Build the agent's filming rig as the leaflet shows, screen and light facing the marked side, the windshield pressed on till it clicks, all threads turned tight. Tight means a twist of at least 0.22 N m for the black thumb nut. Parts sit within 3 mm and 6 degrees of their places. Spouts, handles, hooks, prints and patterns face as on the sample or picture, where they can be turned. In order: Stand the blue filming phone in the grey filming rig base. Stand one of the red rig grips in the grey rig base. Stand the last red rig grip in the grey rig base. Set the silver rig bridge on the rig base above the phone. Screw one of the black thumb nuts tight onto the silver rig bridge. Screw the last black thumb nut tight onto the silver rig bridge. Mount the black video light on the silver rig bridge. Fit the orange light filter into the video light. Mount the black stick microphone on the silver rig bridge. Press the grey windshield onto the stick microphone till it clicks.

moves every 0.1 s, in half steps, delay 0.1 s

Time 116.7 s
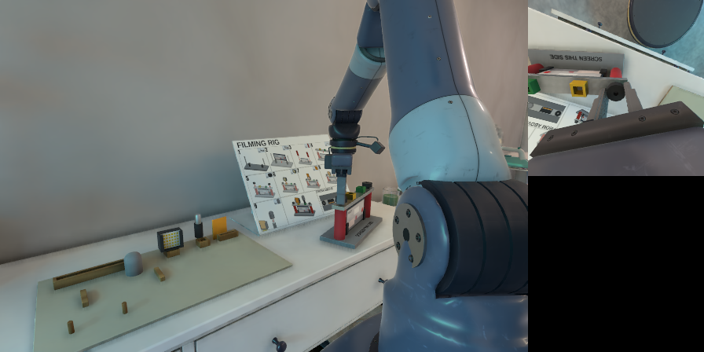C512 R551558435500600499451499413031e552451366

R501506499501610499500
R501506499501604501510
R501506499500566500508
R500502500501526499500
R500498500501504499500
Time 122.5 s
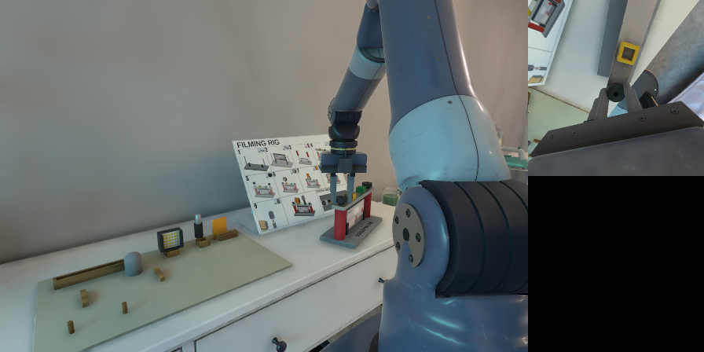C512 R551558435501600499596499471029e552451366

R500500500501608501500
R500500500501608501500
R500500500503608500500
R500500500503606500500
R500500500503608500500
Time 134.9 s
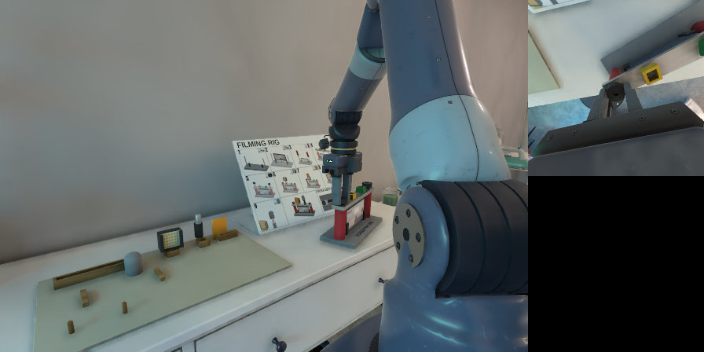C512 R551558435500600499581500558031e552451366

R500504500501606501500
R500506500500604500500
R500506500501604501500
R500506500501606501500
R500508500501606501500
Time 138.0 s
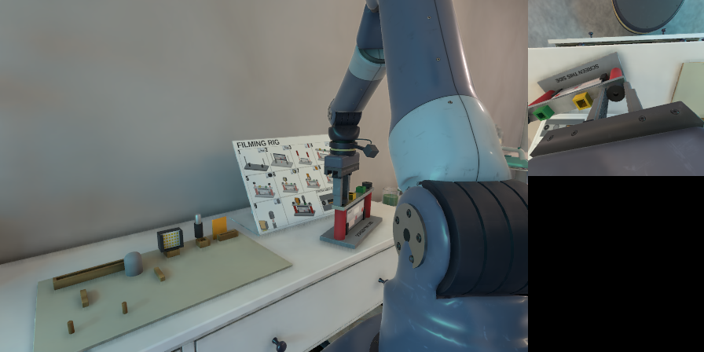C512 R551559435500600500436500423031e552451367

R501508499500504500515
R501502499
R501500499500502500500
hold
hold
hold
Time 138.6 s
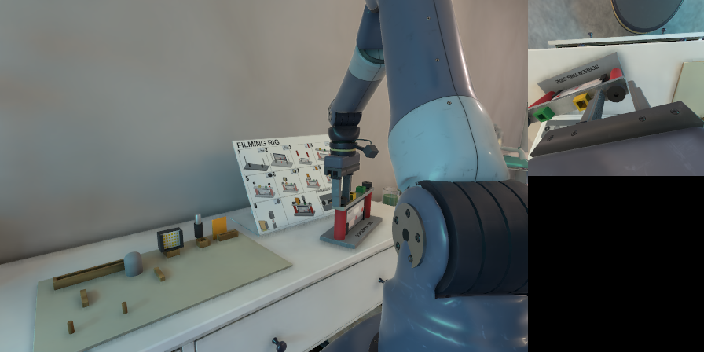C512 R551559435500600499436500424046e552451366

R500482500
R499464499500498500528
R487456495500490500500
R473460495500482500500
R455472493500472500500
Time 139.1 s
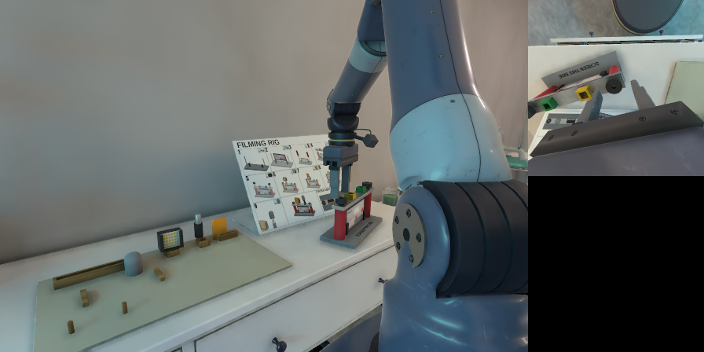C512 R549551435501600499441500419064e551449362

R441486489500466500500
R438498489499462501500
R441500489499462501500
R442502491500462500500
R445504491500462500500
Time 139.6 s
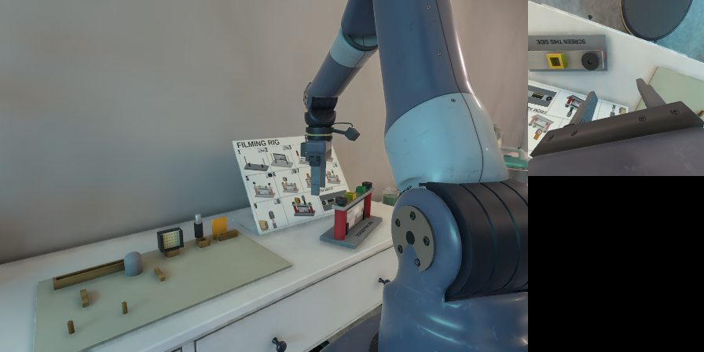C512 R534549432501600499468499405074e546448361

R448506491501462501500
R451506491501462501500
R451504491499462501500
R452504492499462501500
R454506491500462500500
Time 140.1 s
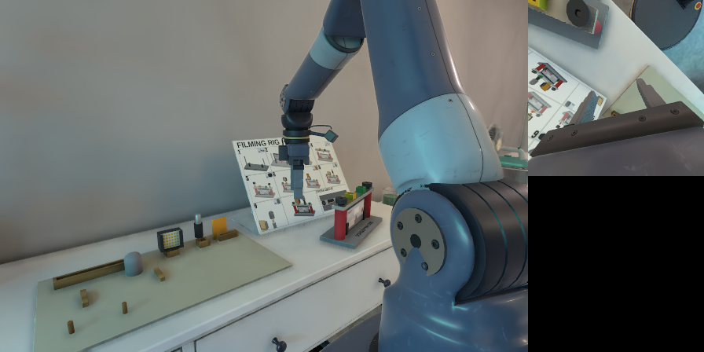C512 R520551430500600499504499400074e541449361

R454506491500462500500
R455506493501462501500
R455506493501462501500
R456506491500462500500
R456504491500462500500
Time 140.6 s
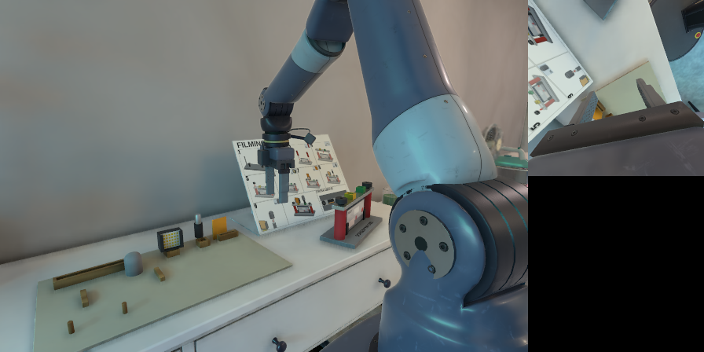C512 R507553428500600500539500408074e536450361

R456504491499462501500
R456506491499462501500
R456506491500462500500
R458504493501462501500
R458504493501462501500
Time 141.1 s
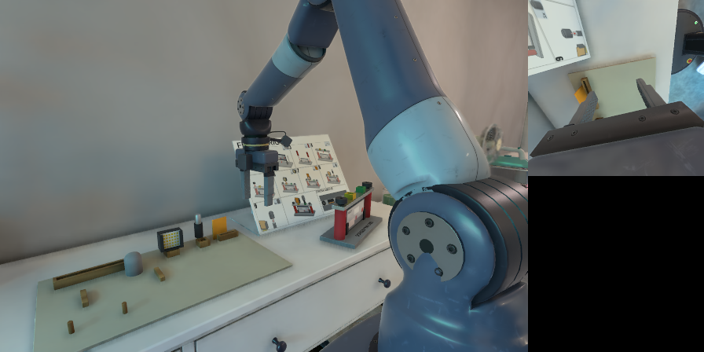C512 R495554426501600499570499428074e530452362

R456506491500462500500
R456506491500464500500
R456506491500464500500
R455504493500462500500
R455506493499460501500
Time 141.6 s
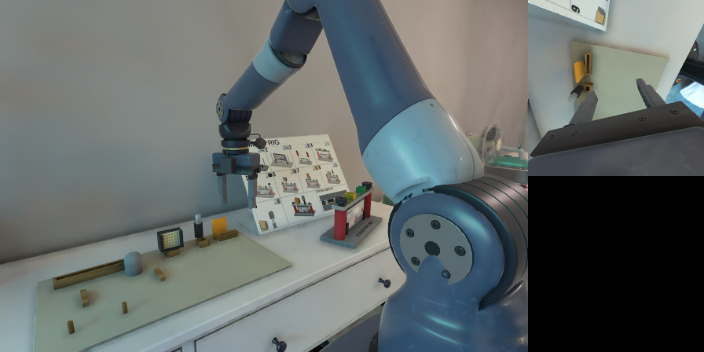C512 R483556424501600500590499457074e524455363

R455504493500462503500
R456506491501462501500
R454506491501462501500
R451506491500462500500
R451506491500462500500
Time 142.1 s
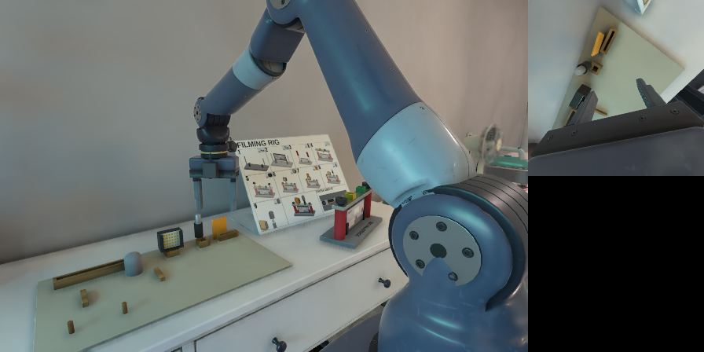C512 R470558422500600500600500492074e517458364

R451508491500462500500
R451510491500462500500
R448508491501462501500
R445510491501462501500
R444514489500464500500
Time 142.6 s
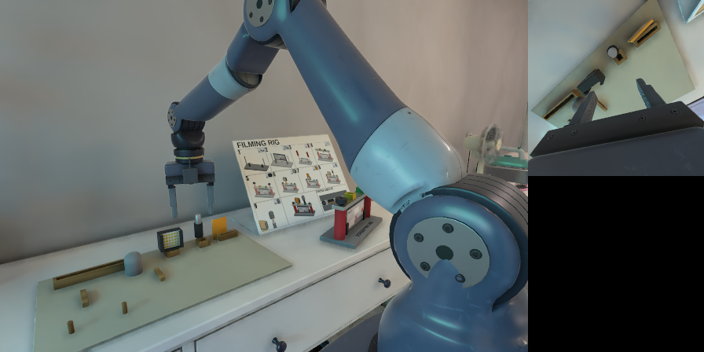C512 R454561420500600500595500532074e507465366

R447516489500466500500
R451518491500470500500
R466518493501478501500
R480516496500486503500
R494506500499492501500
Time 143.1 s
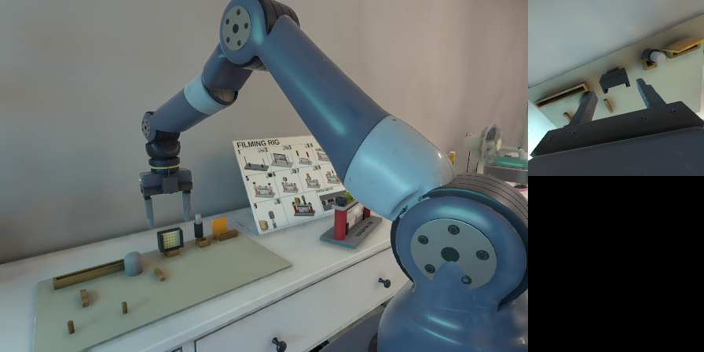C512 R443566418500600500585500553074e500471367

R500500500500498500500
hold
R503498497
R504502499
R504512502
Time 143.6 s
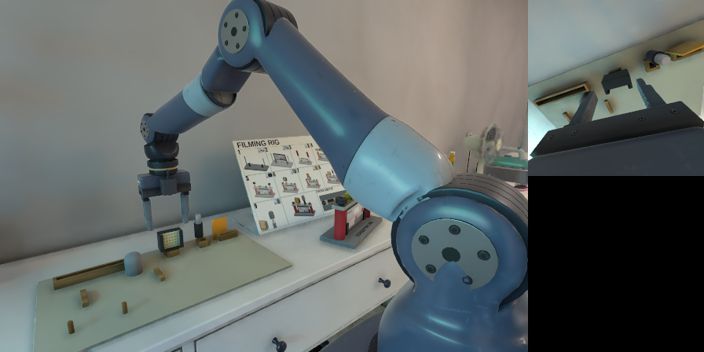C512 R442566418500600500584500555074e500472367

R504526502
R503536500
R503536500
R503530500
R503520500
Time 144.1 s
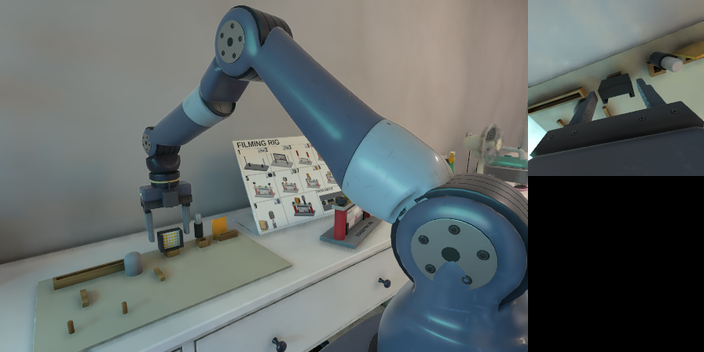C512 R442575418500600500584500554074e498475369

R503508497
hold
hold
R501498501501500501472
hold
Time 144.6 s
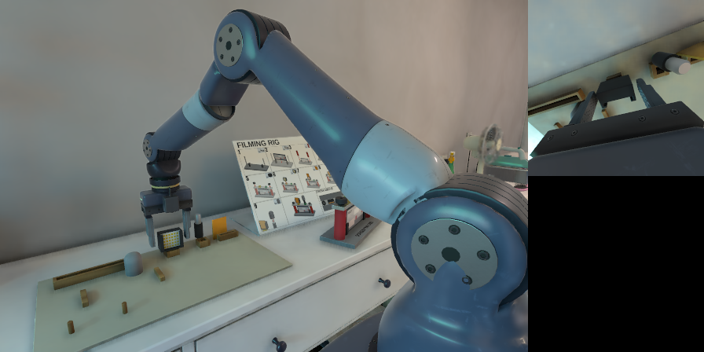C512 R442577418500600500584500554074e497476369

hold
hold
hold
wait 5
R504496499
R506496500
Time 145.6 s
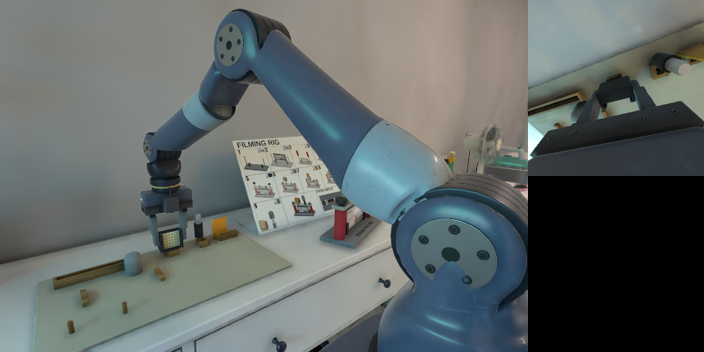C512 R442577418500600500584500554056e498475369

hold
hold
R504482499
R506464500
R521448502
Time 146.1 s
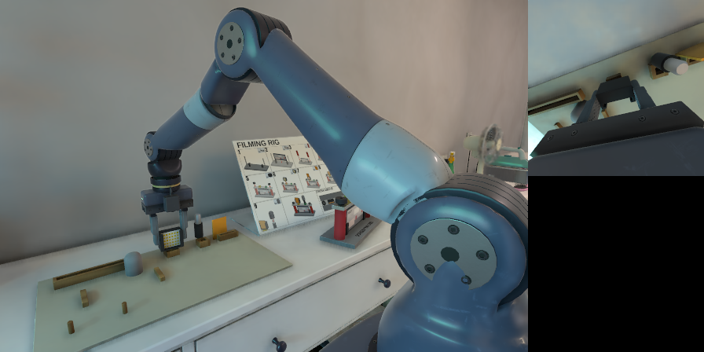C512 R443575418499600500584500555056e498475369

R541444509499498499500
R567448517500494500500
R591458522500492500500
R604464524500492500500
R605470525500492500500
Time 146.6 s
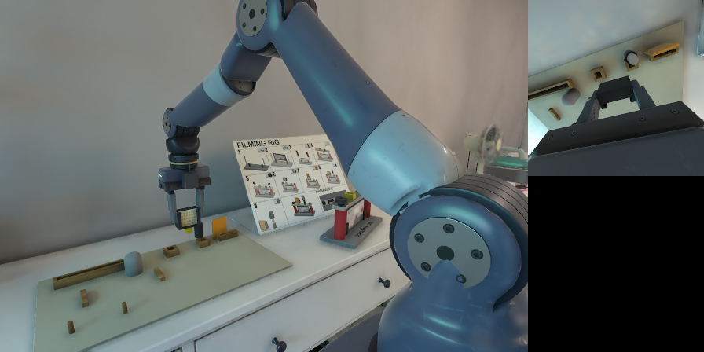C512 R456562422499600500582500558056e508465367

R605474525500492500500
R607476524499492499500
R609476524500490497500
R608476526501490499500
R608476526500490500500
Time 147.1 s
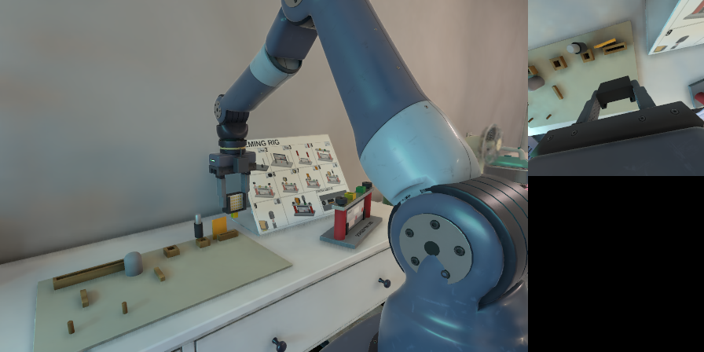C512 R487555430499600500576501565056e527455365

R607478524500490500500
R605478525501490499500
R605476525501490499500
R607476524499490499500
R607478524499490499500
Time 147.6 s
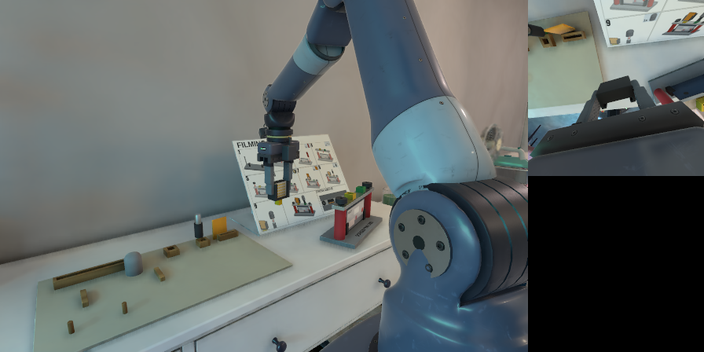C512 R513550436499600500570501571056e537452365

R605478525501490499500
R605478525501492499500
R608480526500492500500
R604484524500492500500
R597488522501494499500
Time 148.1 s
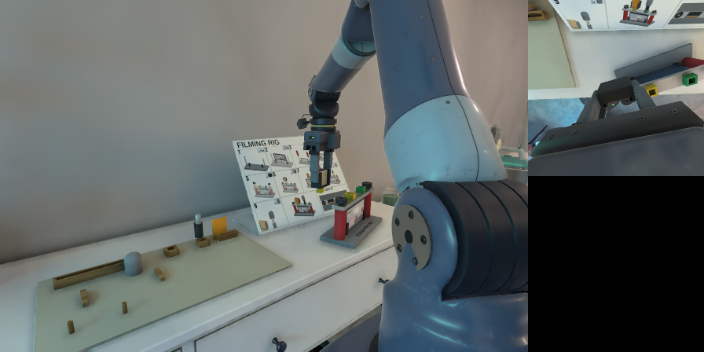C512 R545544444498600500563501578056e551451367

R584494518501496499500
R559504514500496500500
R535510508
R515508502
R504502499500500497500
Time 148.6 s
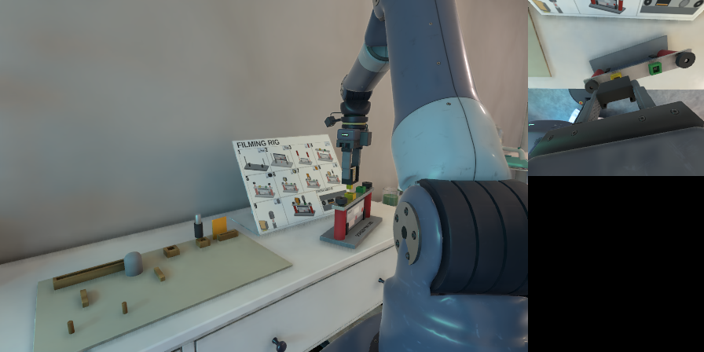C512 R561544448498600500560501580056e556454370

hold
hold
hold
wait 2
R497498497
hold
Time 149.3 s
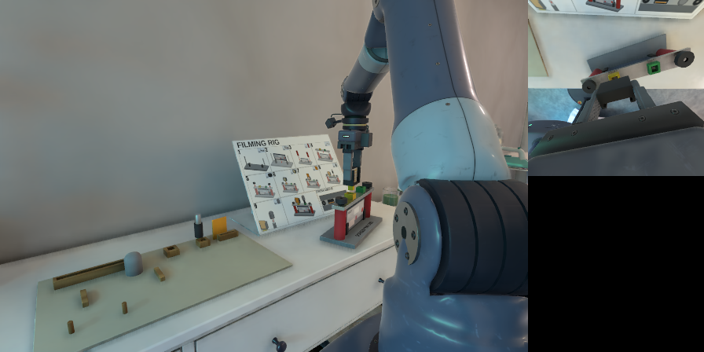C512 R561544448500600500560501580056e556453370

hold
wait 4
R501502499501500501500
R500506497
R500508497
R499510499499500501500
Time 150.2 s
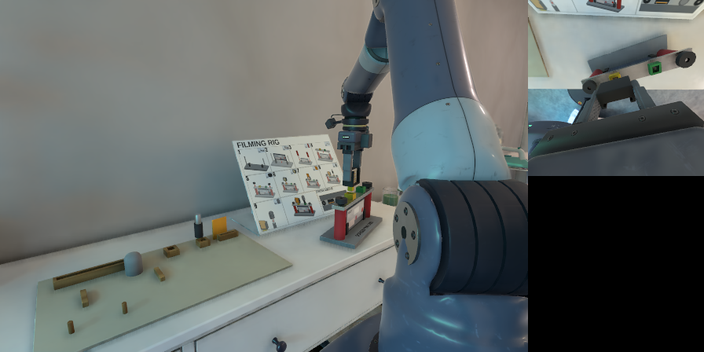C512 R561545448499600500560501580056e556453370

R499510499
R501510499
R501510499
R501510499
R500510497
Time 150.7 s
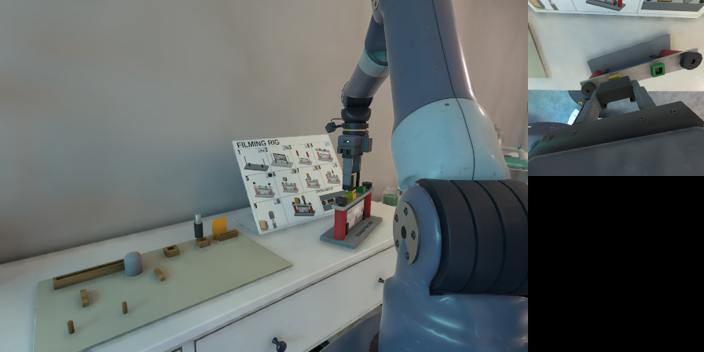C512 R561548448498600499560502580056e556454371

R500512497
R501512499
R501512499
R501512499
R501514499
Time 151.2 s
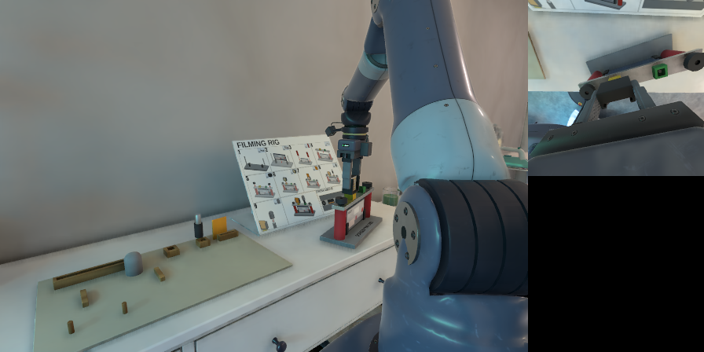C512 R561551448498600499560502580056e556455372

R501518499
R501522499
R501528499
R500532497
R500538497500500500500
R500542497
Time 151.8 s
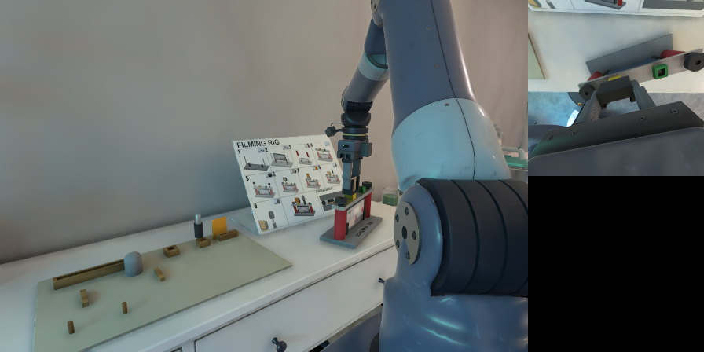C512 R561551448498600500560501580056e556455372

R501500501
hold
R500500500
hold
hold
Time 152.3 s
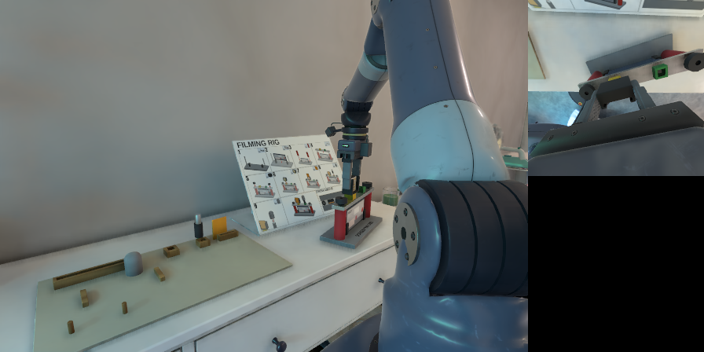C512 R561551448498600499560502580056e556455372

hold
R501502499500500500515
hold
hold
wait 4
R500498497
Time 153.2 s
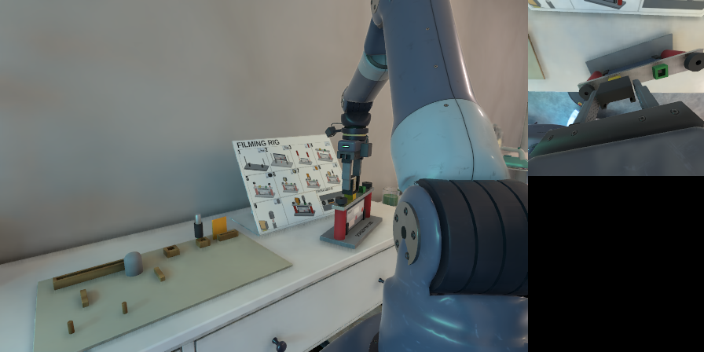C512 R561551448498600499560502580066e556455372

hold
hold
hold
R500482500
R500462500
R497446497500502500500
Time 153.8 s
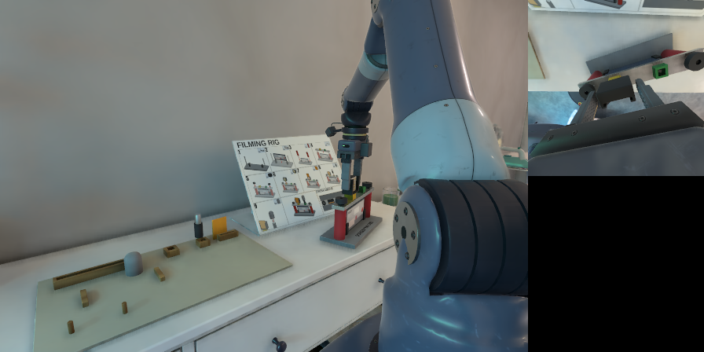C512 R561548448498600500560501580071e556454371

R490444495500506500500
R462456497500518500500
R434482496500530500500
R420502495500536500500
R421516494500538500460
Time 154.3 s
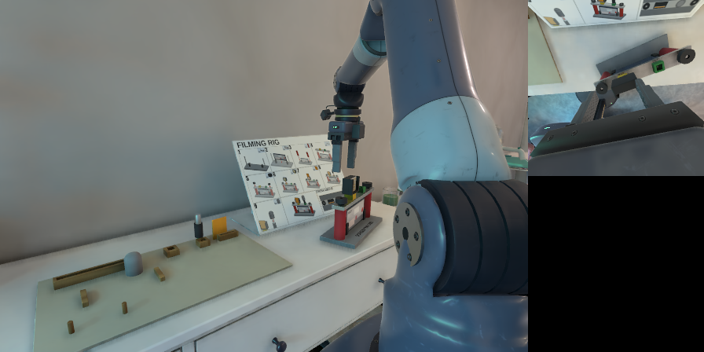C512 R553539447498600500570501571071e553452367

R424522494500538500460
R429520494500538500460
R432520494499540501461
R434520496499538501500
R436518496500538500500
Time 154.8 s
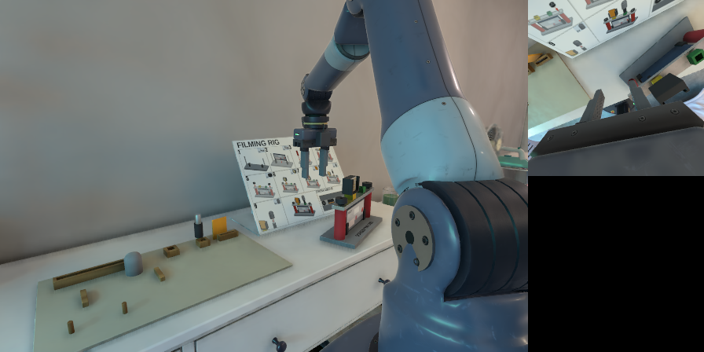C512 R533544446499600500591501542043e545453368

R436518496500538500500
R439518496501538501500
R439518496501538501500
R441518495500538500500
R438518495499540501500
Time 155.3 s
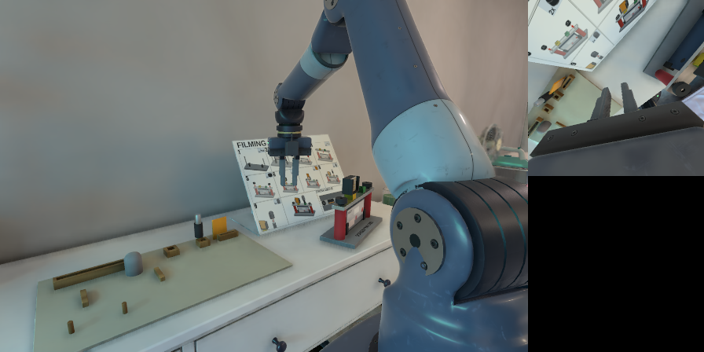C512 R516549445500600500600500507022e538455371

R439518496499538501500
R439518496500538500500
R438518495500538500500
R435518495501540501500
R434520496501538501500
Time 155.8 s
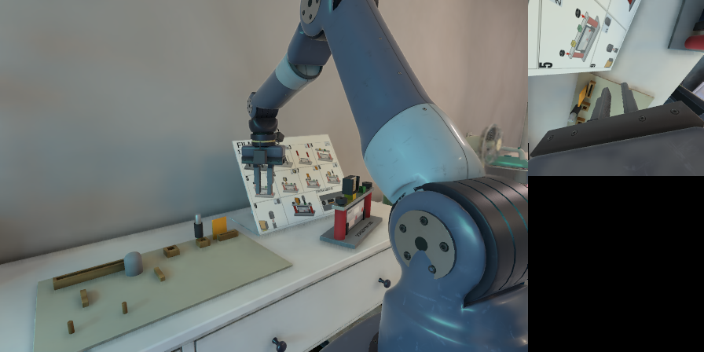C512 R499554444500600500596500471022e529460374

R432520494500538500500
R429522494500538500500
R427524494501538501500
R429528494501534501500
R436532496500530500500
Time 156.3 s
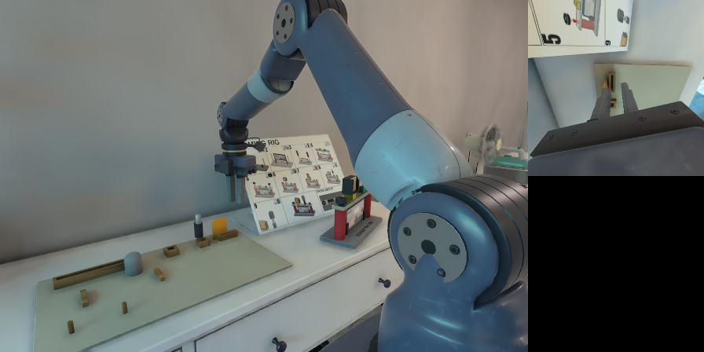C512 R478561443500600500577500437022e516468377

R458532498500524500500
R479526498501514501500
R493514498500506503500
hold
hold
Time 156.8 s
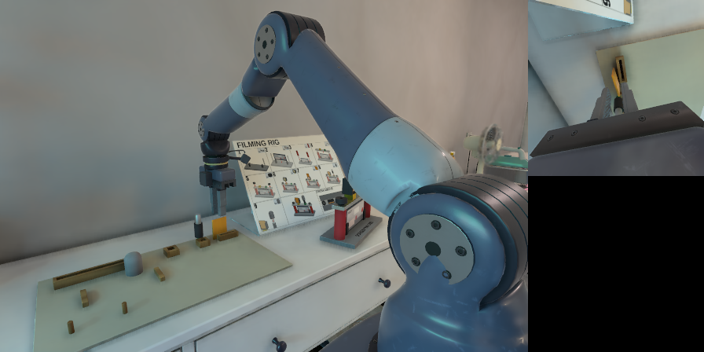C512 R469568443500600500567500426022e512473379

hold
hold
hold
R504498499
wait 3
R501508499500502500500
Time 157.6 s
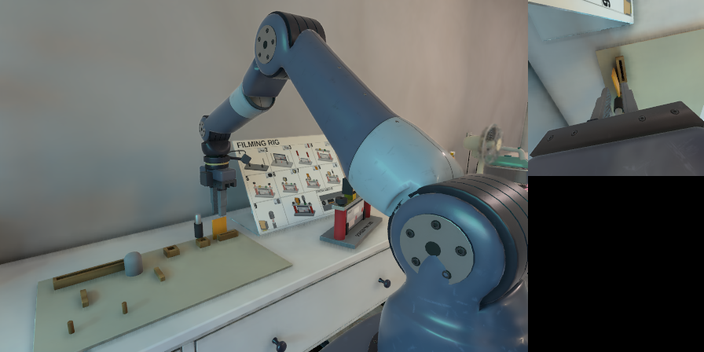C512 R469568443500600500567500426022e512473379

R501516499500504500500
R501522499
R501522499
R501520499
R503512500
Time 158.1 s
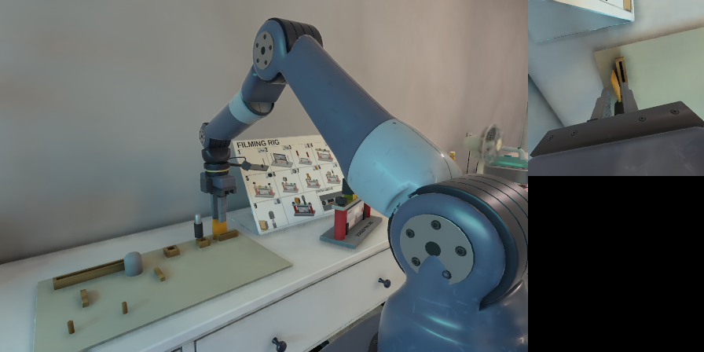C512 R469573443500600500566500424022e511475381

R503506500
hold
R501498499
R501498499500500500478
hold
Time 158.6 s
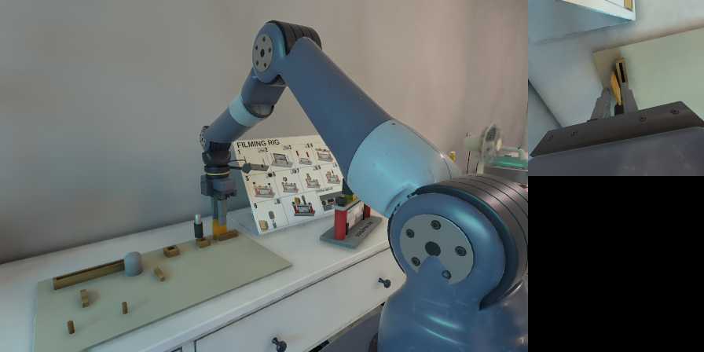C512 R469574443500600500566500425022e511476381

R501498499
hold
hold
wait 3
R501482499
R504462499
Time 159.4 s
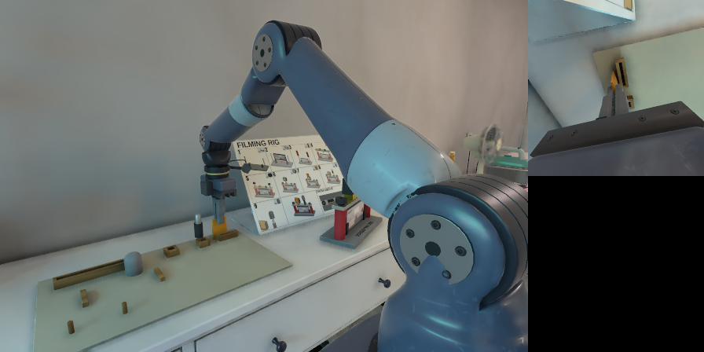C512 R469574443500600500566500425003e511476381

R516444499
R533436500500498500500
R561436501500496500500
R586444502500494500500
R600452503500494500500
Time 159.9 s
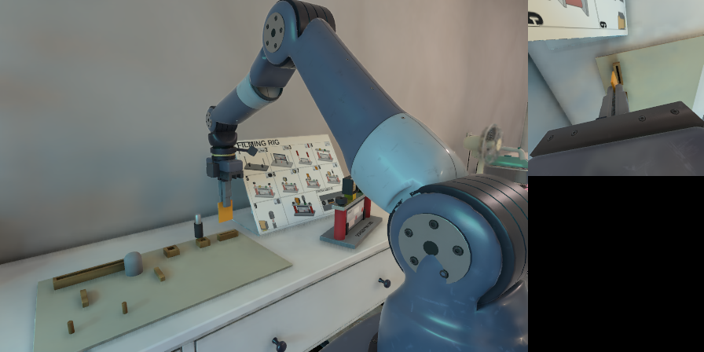C512 R476561443500600500567500426003e517468377

R606456503500494500500
R603460503500494500500
R606460503500492500500
R605460501500492497500
R606458503500492497500
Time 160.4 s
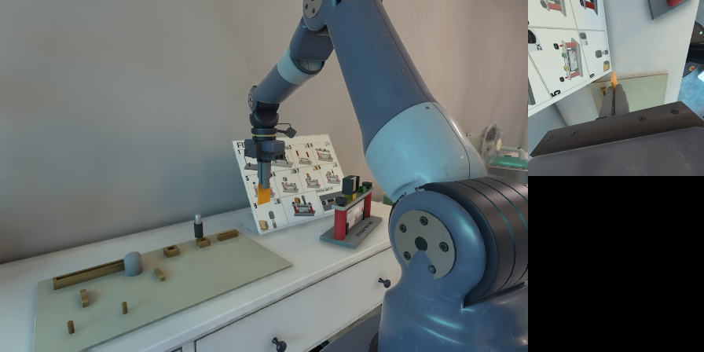C512 R507548444499600500572501431003e535455370

R603460503499494499500
R605458504500494500500
R606458503500492500500
R605460501500492500500
R603460503499494499500
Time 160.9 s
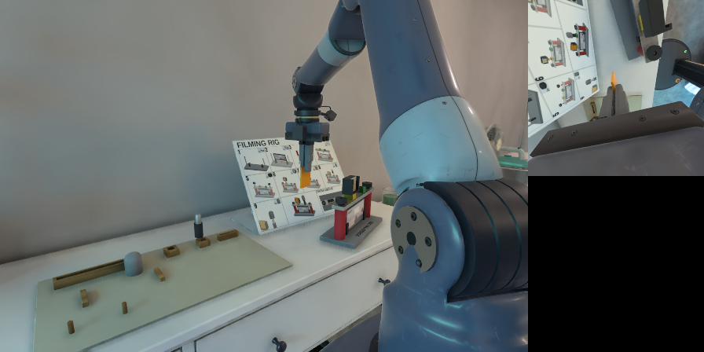C512 R532538445499600500576501435003e545451366

R603460503499494499500
R598468503501494499500
R583480502501496499500
R558496501
R533510500
